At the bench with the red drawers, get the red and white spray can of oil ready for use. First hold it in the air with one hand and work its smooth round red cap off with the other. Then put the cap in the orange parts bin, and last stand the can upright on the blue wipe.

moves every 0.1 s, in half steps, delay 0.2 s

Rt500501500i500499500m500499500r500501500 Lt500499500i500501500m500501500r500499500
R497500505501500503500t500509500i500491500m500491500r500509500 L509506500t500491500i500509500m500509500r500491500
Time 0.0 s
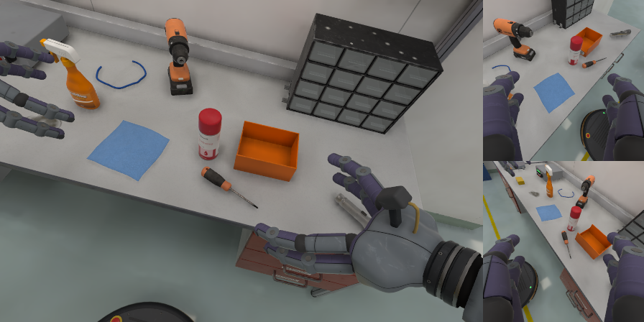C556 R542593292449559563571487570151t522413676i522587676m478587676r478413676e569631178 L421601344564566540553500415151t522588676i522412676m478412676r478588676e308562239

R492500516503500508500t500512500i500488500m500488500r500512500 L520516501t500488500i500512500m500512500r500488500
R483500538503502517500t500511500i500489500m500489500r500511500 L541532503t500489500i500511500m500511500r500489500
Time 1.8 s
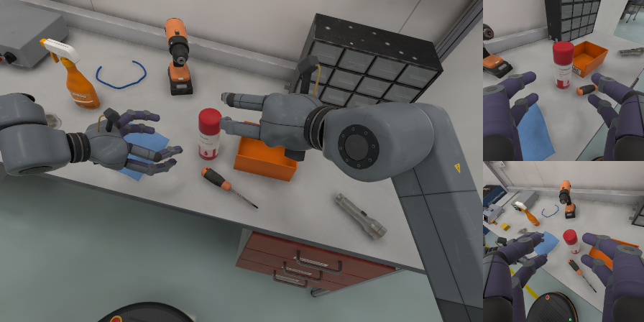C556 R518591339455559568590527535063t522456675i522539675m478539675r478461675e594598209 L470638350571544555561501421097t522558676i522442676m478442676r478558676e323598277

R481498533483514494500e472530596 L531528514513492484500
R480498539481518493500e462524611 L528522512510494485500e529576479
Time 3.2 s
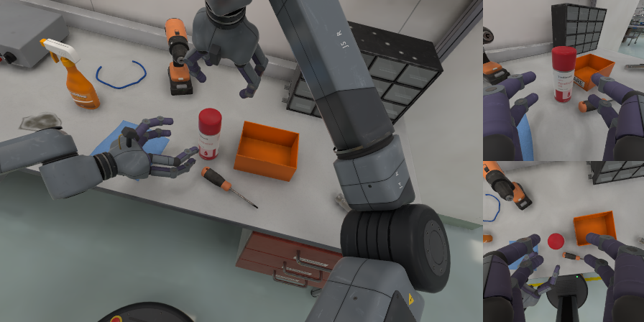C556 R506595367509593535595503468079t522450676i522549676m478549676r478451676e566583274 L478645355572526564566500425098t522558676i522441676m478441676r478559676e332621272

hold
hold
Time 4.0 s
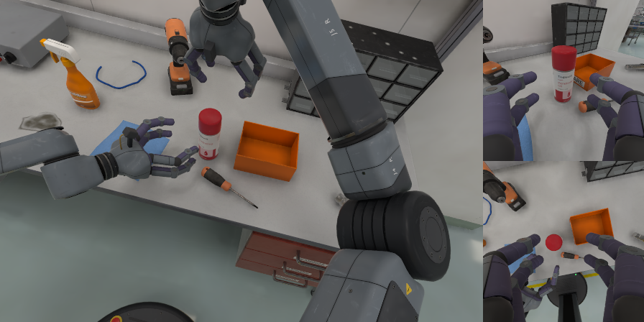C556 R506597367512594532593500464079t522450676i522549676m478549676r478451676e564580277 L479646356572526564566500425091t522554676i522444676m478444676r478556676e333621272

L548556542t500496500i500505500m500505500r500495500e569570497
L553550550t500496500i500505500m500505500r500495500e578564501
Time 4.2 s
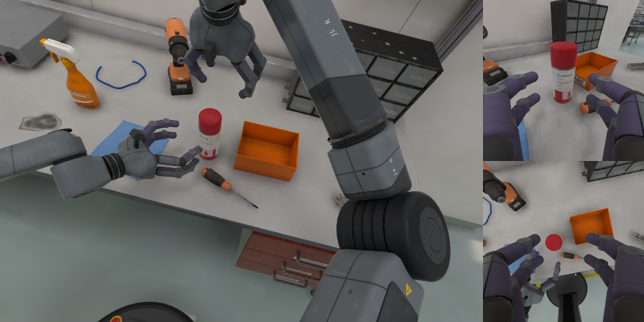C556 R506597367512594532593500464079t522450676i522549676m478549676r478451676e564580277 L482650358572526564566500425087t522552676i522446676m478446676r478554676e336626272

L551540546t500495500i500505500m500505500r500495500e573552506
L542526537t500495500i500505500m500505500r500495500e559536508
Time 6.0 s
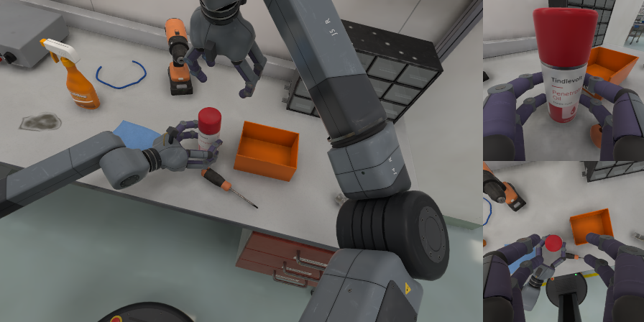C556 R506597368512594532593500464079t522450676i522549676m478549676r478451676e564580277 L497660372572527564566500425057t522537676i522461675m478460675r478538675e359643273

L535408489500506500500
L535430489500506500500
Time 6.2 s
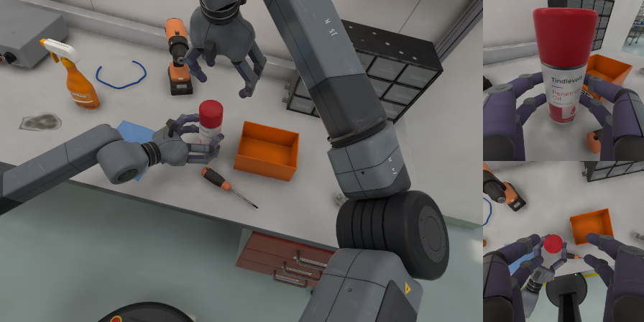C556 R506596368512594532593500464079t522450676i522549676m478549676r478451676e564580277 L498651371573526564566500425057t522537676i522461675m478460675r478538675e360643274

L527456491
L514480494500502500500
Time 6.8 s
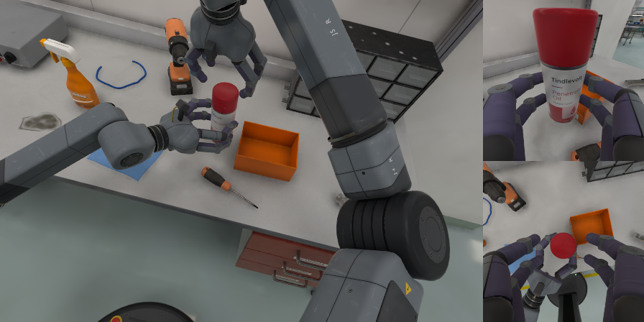C556 R506596368512594532593500464079t522450676i522549676m478549676r478451676e564580277 L506635368575526561563500422057t522537676i522461675m478460675r478538675e364641280

R501502498t500503500i500497500m500497500r500503500
R500512500t500505500i500495500m500495500r500505500e507494495
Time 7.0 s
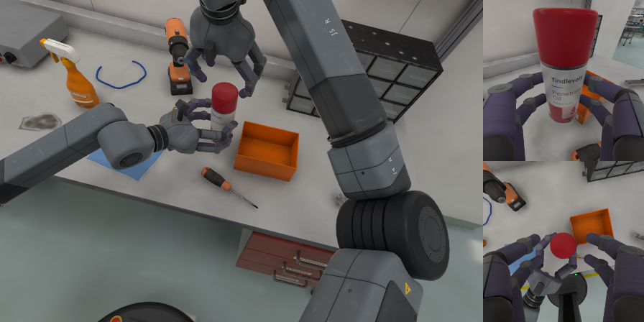C556 R506596368512594532593500464079t522450676i522549676m478549676r478451676e564580277 L506635369575526561563500422057t522537676i522461675m478460675r478538675e364641280

R499528502t500505500i500495500m500495500r500505500e514490489
R499546502t500505500i500495500m500495500r500505500e515502488
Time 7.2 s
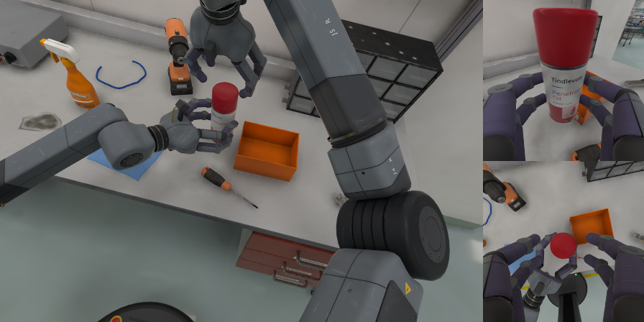C556 R506597368512594532593500464078t522451676i522549676m478549676r478451676e564580277 L506635369575526561563500422057t522537676i522461675m478460675r478538675e364641280

R500560500501500498500t500505500i500495500m500495500r500505500
R500554500t500505500i500495500m500495500r500505500
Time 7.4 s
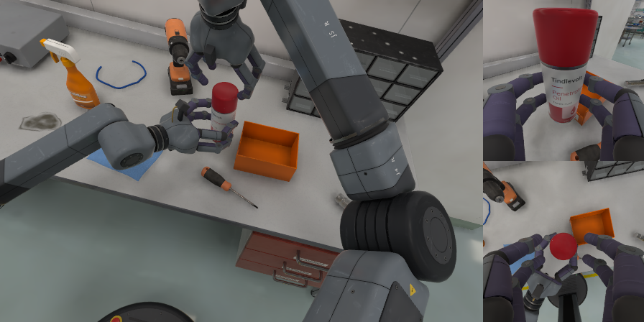C556 R506599368513594532593500464071t522455676i522545676m478545676r478455676e565579276 L506635369575526561563500422057t522537676i522461675m478460675r478538675e364641280

R500536500t500505500i500495500m500495500r500505500
R498518499t500505500i500495500m500495500r500505500
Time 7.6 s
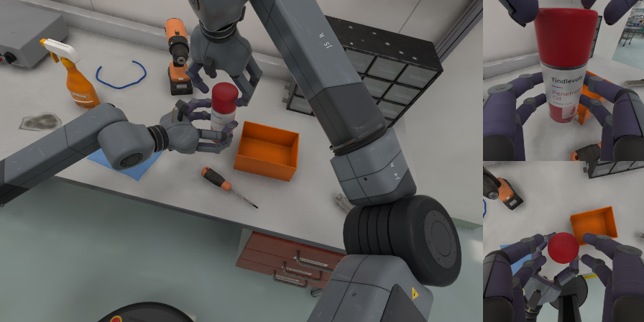C556 R506606368513594532593499464066t522458676i522543676m478543676r478457676e566580275 L506635369575526561563500422057t522537676i522461675m478460675r478538675e364641280

Rt500505500i500495500m500495500r500505500
Rt500505500i500495500m500495500r500505500
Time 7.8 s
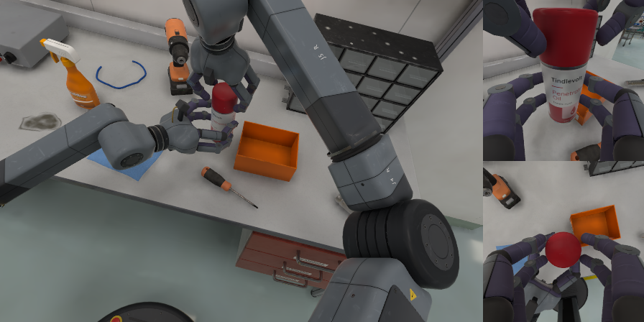C556 R506610368513594532593499464060t522461676i522540676m478540676r478460676e567582274 L506635369575526561563500422057t522537676i522461675m478460675r478538675e364641280

Rt500499500i500495500m500495500r500505500
Rt500499500i500500499m500499500r500505500
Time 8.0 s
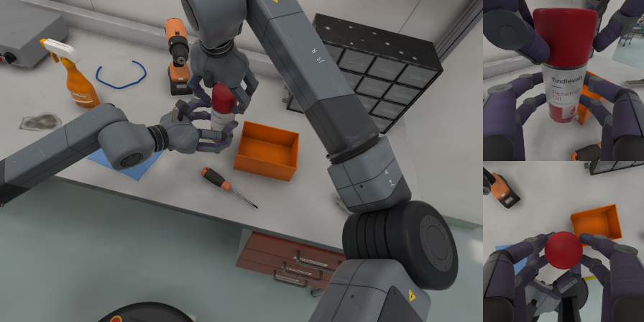C556 R506611368513594532593499464054t522464676i522537676m478537676r478463676e567583274 L506635369575526561563500422057t522537676i522461675m478460675r478538675e364641280

Rt500504499i500496499m500496499r500504499
Rt500515497i500481495m500482495r500518495
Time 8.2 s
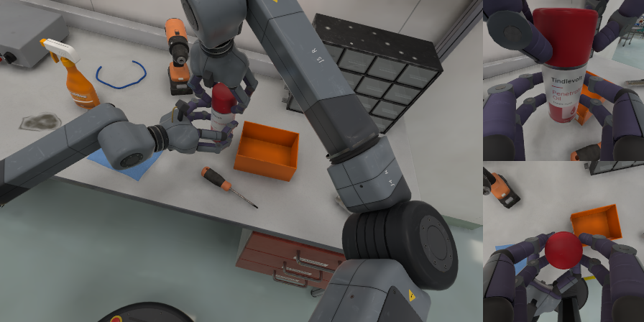C556 R506611368513594532593499464053t522463676i522536676m478535676r478465676e567583274 L506635369575526561563500422057t522537676i522461675m478460675r478538675e364641280

Rt500523493i500468490m500468489r500531489
Rt500526491i500462486m500463486r500537486
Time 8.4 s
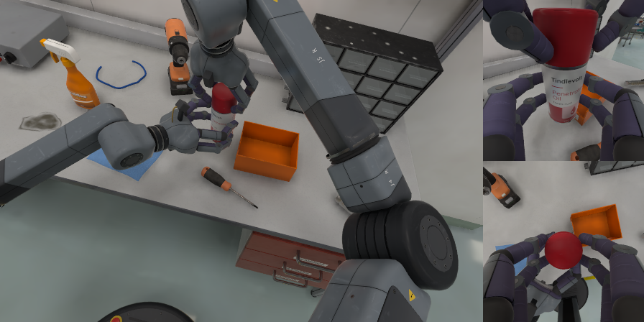C556 R506611368513594532593499464052t522465676i522536676m478535676r478466676e567582274 L506635369575526561563500422057t522537676i522461675m478460675r478538675e364641280

Rr500536486
hold
hold
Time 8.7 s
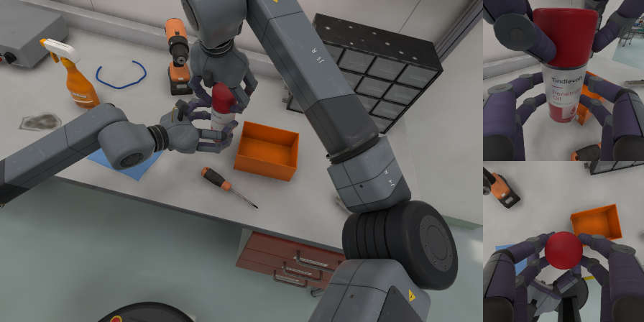C556 R506611368513594532593499464048t523467675i522534676m478533675r478468675e567583274 L506635369575526561563500422057t522537676i522461675m478460675r478538675e364641280

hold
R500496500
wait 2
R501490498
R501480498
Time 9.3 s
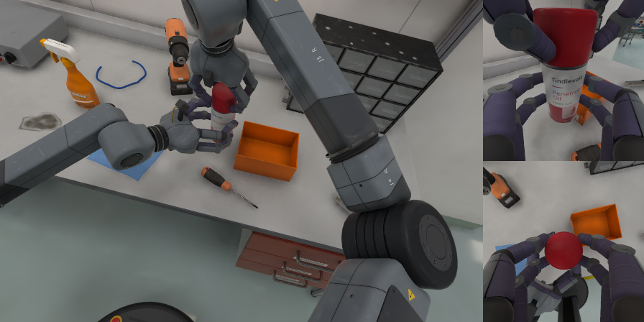C556 R506611368513594532593499464047t523467675i522534676m478532675r478468675e567582274 L506635369575526561563500422057t522537676i522461675m478460675r478538675e364641280

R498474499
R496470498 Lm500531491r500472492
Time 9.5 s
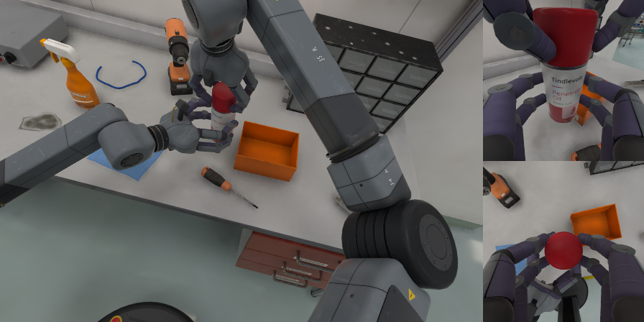C556 R506610368513594532593499464047t523467675i522533675m478532675r478468675e567582274 L506635369575525561563500422058t522538676i522461675m478461675r478538675e364641280

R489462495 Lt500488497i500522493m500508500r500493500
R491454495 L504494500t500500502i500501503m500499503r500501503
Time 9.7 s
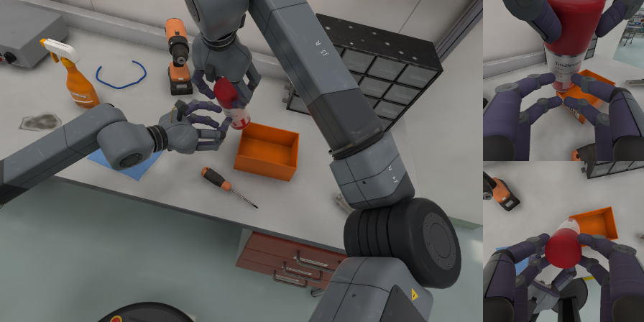C556 R507607369515593533593498463046t523468675i522534674m478531675r478469676e567581274 L505636369575526561563500423014t522517670i522483669m478492666r478507666e364641280

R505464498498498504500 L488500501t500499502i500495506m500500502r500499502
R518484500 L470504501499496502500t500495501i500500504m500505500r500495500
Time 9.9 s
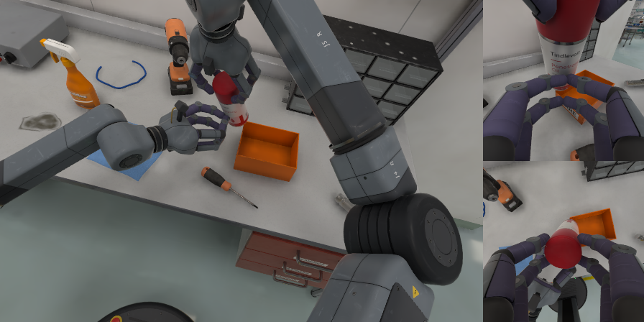C556 R506603369515593533593498464046t523468675i522533675m478531675r478469676e566579275 L506635368575526561563500422000t522512669i522497665m478492668r478508668e364641280

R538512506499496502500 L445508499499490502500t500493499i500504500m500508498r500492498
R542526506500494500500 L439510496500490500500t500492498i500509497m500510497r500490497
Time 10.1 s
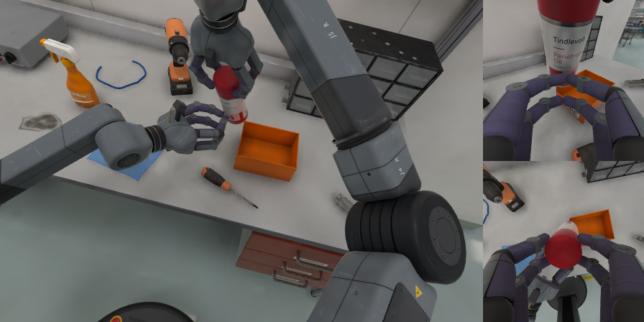C556 R507600369513594533593499465046t523468675i522533675m478531675r478470675e566577275 L504635369575526561563500423000t522512671i522493669m478491669r478508669e363641279

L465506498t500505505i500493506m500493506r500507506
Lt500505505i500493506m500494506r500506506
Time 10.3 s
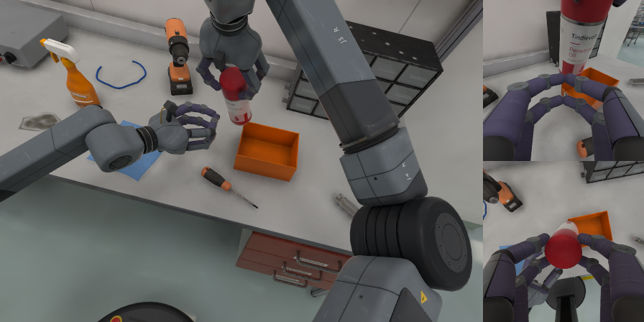C556 R512602369512594532594499466046t523468675i522534675m478531675r478470675e567578274 L497636369572526564567500425000t522509671i522494670m478492670r478507670e360641277

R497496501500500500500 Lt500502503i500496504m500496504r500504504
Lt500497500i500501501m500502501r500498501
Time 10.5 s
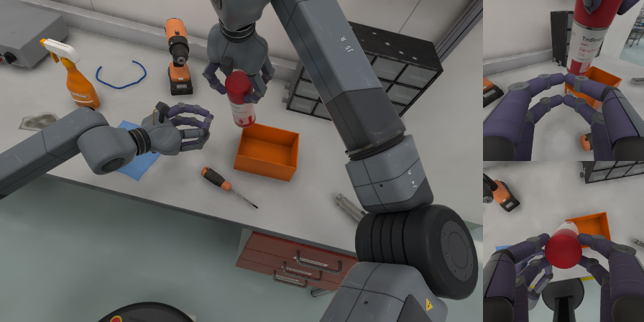C556 R513603369512594533594499467046t523468675i522533675m478531675r478470675e569579272 L495637368572526565567500426001t522512674i522491673m478489673r478510673e356641274

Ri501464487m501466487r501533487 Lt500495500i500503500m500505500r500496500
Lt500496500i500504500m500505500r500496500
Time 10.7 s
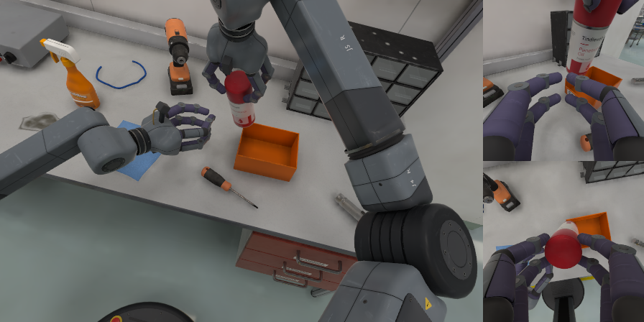C556 R513603370512594532594499467046t523468675i522534675m478531675r478470675e569579272 L495637369571526565567500426005t522513676i522488675m478487676r478512676e356641274

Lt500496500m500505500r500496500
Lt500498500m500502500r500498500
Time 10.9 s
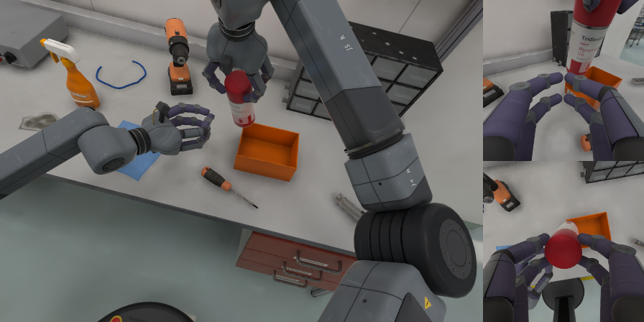C556 R513603370512594532594499467046t523468675i522534675m478531675r478470675e569579272 L495637369571526565567500426000t522510676i522490675m478490676r478510676e356641274

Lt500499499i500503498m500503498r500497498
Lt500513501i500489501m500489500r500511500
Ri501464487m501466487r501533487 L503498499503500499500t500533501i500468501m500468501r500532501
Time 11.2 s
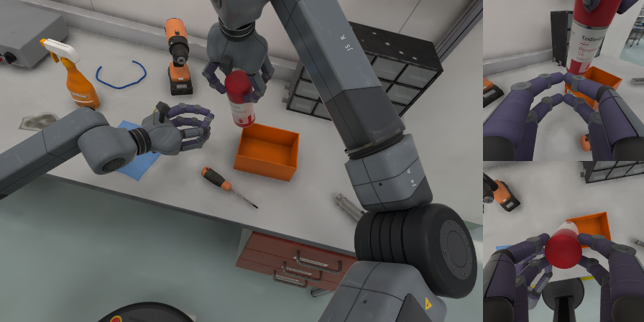C556 R513603370512594532594499467046t523468675i522534675m478531675r478470675e569579272 L495637369571526565567500426000t522508676i522491676m478491676r478509676e356641274

Ri501464487m501466487r501533487 L504496497504500496500t500541500i500458501m500458501r500542501
Ri501464487m501466487r501533487 L506496496505500494500r500533500
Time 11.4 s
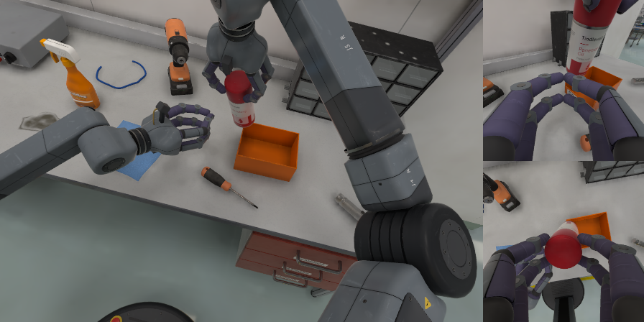C556 R513603370512594532594499467046t523468675i522534675m478531675r478470675e569579272 L495637369571526565567500426002t522511676i522490675m478490676r478510675e356641274

Ri501464487m501466487r501533487 L509492496507502495500i500483499
Ri501464487m501466487r501533487 L511492496508502493500m500493499r500507499
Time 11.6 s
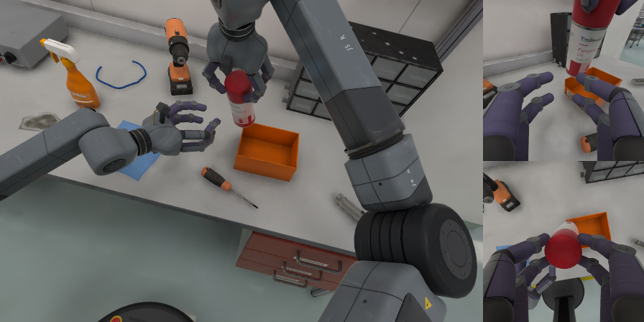C556 R513603370512594532594499467046t523468675i522534675m478531675r478470675e569579272 L495637369572524565567500426055t522539677i522465677m478465677r478535677e357641274

Ri502464487m502466487r502533487 L511492496510500489500
Ri502464487m502466487r502533487 L513492496512500490500e519524476
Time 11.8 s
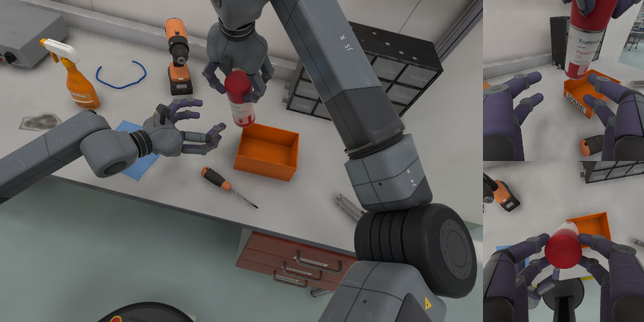C556 R513603370512594532594499467046t523468675i522534675m478531675r478470675e569579272 L496636368573521565567501426082t522551676i522450676m478450677r478550677e357642273

Ri502464487m502466487r502533487 L514490494512502490500e521524477
Ri502464487m502466487r502533487 L516488495513502488500e520520479
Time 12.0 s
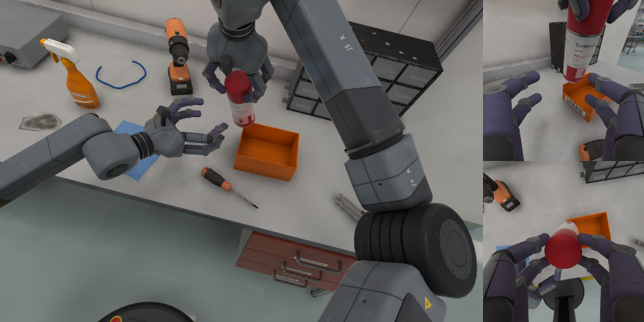C556 R513603370512594532594499467046t523468675i522534675m478531675r478470675e569579272 L497635368573516566567501426085t522552676i522448676m478448676r478552676e358643272

Ri502464487m502466487r502533487 L515488497513500488500e519518480
Ri502464487m502466487r502533487 L515490497513500488500e520516483
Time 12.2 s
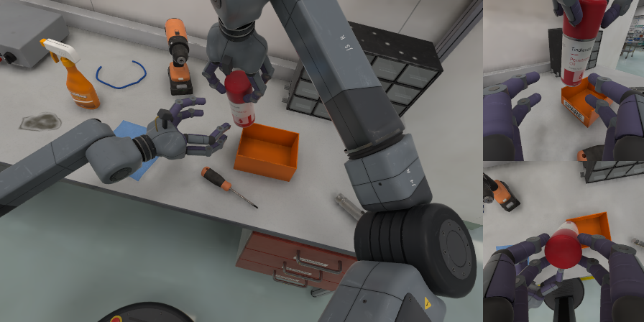C556 R513603370512594532594499467046t523468675i522534675m478531675r478470675e569579272 L499634367574511566566501425085t522552676i522448676m478447676r478553676e360646269

Ri502464487m502466487r502533487 L514492498513502488500e517514488
Rt498523492i502464487m502466487r502533487 L514490498513502488500
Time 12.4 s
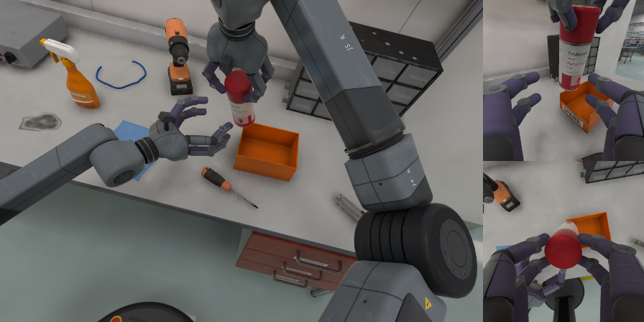C556 R513603370512594532594499467046t523468675i522534675m478531675r478470675e569579272 L501632367575504566566502425085t522552676i522448676m478447676r478553676e363648267

Ri502464487m502466487r502533487 L516490499513502488500
Ri502464487m502466487r502533487 L518492500513500488500
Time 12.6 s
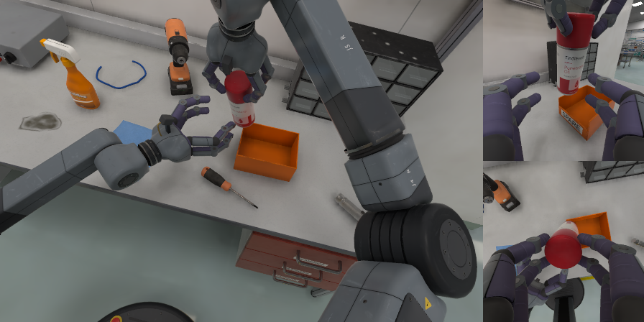C556 R513603370512594532594499467046t523468675i522534675m478531675r478470675e569579272 L503631367575498566566503425085t522552676i522448676m478447676r478553676e364649266

Ri502464487m502466487r502533487 L517492502513500488500
Ri502464487m502466487r502533487 L516492504513502488500
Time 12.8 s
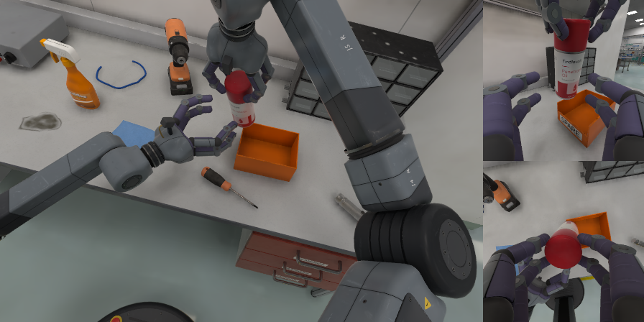C556 R513603370512594532594499467046t523468675i522533675m478531675r478470675e569579272 L504630367576492565565503424085t522552676i522448676m478447676r478553676e366650266

Ri502464487m502466487r502533487 L515492505513502488500
Ri502464487m502466487r502533487 L514494507512502490500e513494518
